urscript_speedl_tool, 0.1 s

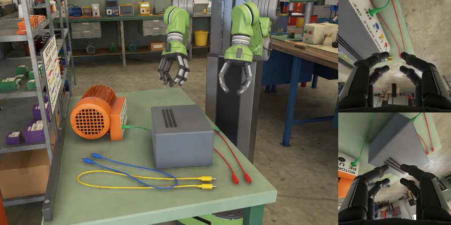R 11 327 1126, -6 86 -50, 82 -25 -51, 24, tips 18 -20 147, 18 20 147, -18 20 147, -18 -20 147. L 213 328 1017, -16 93 -32, 97 9 -22, 24, tips 18 20 146, 18 -20 146, -18 -20 147, -18 20 147. Base. Camera 558, 0 37 93, 100 1 0

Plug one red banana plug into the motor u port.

speedl(in_tool([0.004, 0.003, -0.003, 0.00, 0.00, 0.00]), a=5) # right
rq_move(206) # right
set_thumb([0.000, 0.000, 0.000]) # right
set_index([0.000, 0.000, 0.000]) # right
set_middle([0.000, 0.000, 0.000]) # right
set_ring([0.000, 0.000, 0.000]) # right
speedl(in_tool([0.003, 0.004, -0.003, 0.00, 0.00, 0.00]), a=5) # left
rq_move(206) # left
set_thumb([0.000, 0.000, 0.000]) # left
set_index([0.000, 0.000, 0.000]) # left
set_middle([0.000, 0.000, 0.000]) # left
set_ring([0.000, 0.000, 0.000]) # left
set_base([0.109, 0.122, 0.00])
